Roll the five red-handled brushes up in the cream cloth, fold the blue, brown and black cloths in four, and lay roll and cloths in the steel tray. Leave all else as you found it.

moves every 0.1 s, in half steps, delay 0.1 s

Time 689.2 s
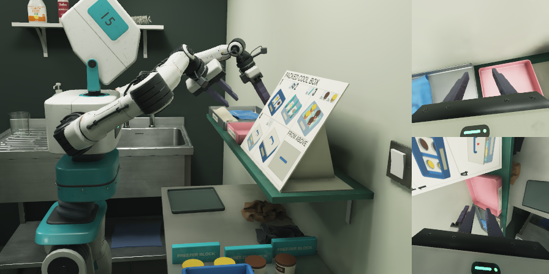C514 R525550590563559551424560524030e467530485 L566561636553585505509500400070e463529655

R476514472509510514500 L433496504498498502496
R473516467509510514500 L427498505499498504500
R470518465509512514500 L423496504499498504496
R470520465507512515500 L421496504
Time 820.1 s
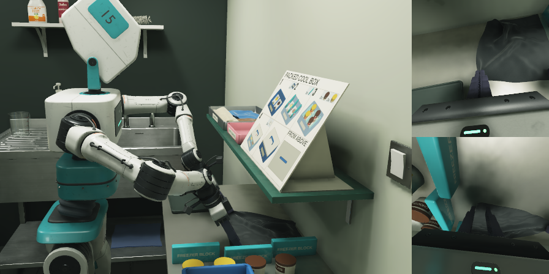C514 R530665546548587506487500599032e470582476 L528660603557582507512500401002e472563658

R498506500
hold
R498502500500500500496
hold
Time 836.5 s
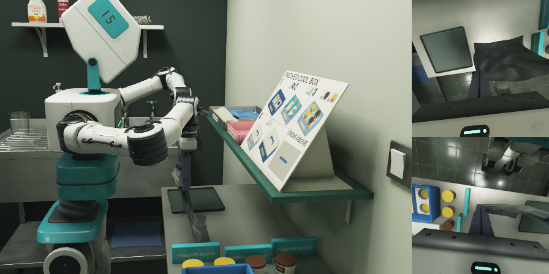C514 R485612541496600500487500599002e467558470 L478612598496600500512500401002e462538671

R460462496497500523500e503480505 L458462494497500523500
R460466496499500523500e499474504 L460466494498500521500
R460472494498500521500e496472503 L462472496498500521500
R462478494496500521500e498480502 L462478496498500521500
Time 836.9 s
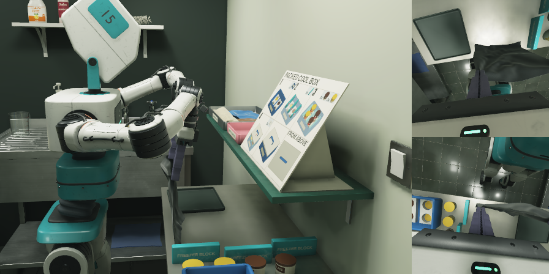C514 R475603540478598497487500599002e467552471 L468603597479598497513500401002e462537671

R462484496497500517500e500492502 L462484496498500519500
R463488498499500515500 L462488496499500515500
R460490496499500515500 L460490496499500513500
R462490494499500513500 L460492496499500513500e498498502
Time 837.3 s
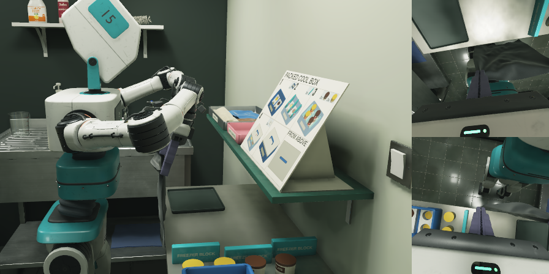C514 R468600539468595496487500599002e467551471 L461600596467594496513500401002e462538671

R464492495499500513500 L464492495499500515500
R467494497499500513500 L467492497499500515500
R473496498499500513500 L473494498499500513500
R479496498499500513500 L481496498498500511500
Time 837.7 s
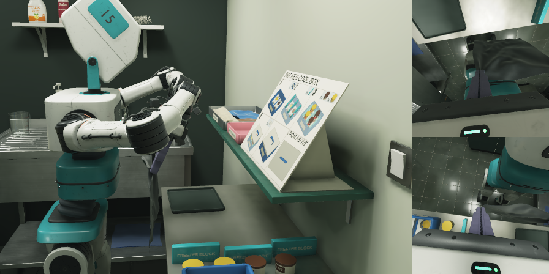C514 R460598538459591495487500599002e467551471 L453598595458591495512500401002e462538671

R489498498498500509500 L489498498498500509500
hold
L500500500500500500500
hold
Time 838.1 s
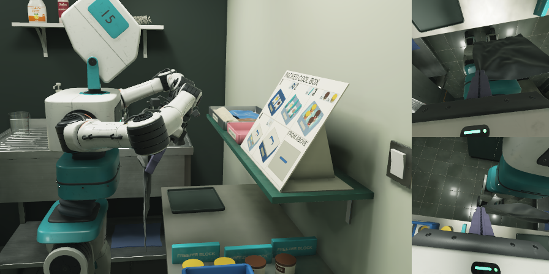C514 R457598537453588494487500599002e467552471 L450598595453588494512500401002e463540671

hold
hold
hold
hold
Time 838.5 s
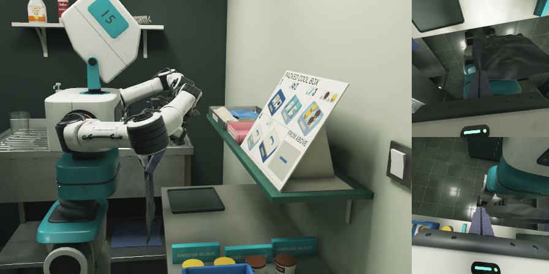C514 R457598537453588494487500599002e467552471 L450598595453588494512500401002e463540671

hold
hold
hold
hold
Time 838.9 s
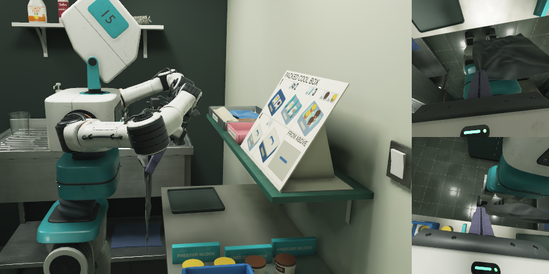C514 R457598537453588494487500599002e467552471 L450598595453588494512500401002e463540671

hold
hold
hold
hold
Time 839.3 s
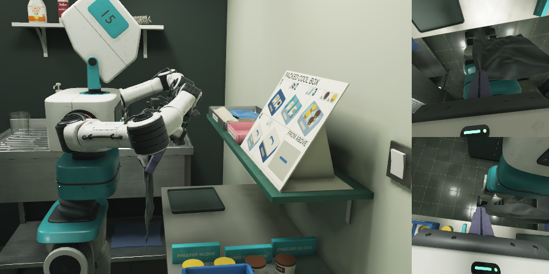C514 R457598537453588494487500599002e467552471 L450598595453588494512500401002e463540671

hold
hold
hold
hold
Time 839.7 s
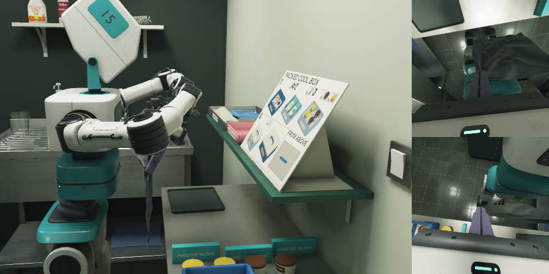C514 R457598537453588494487500599002e467552471 L450598595453588494512500401002e463540671

hold
hold
hold
hold
